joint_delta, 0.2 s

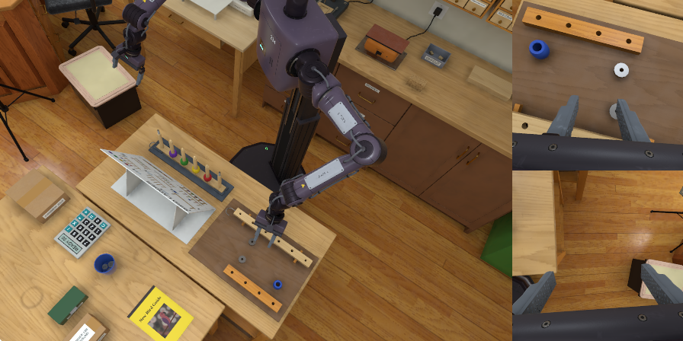R joints 96 44 -108 80 -62 -7 -92, 633 -282 1112, 34 -3 -94, 57 -79 24, 110. L joints 76 100 -121 107 -22 -29 -53, 344 558 971, 36 32 -88, 67 -74 0, 48. Torso joints 923. Base. Camera 641 887 2326, -25 -40 -88, -92 38 9

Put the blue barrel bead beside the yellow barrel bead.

L485498510420522560486500 B500500500
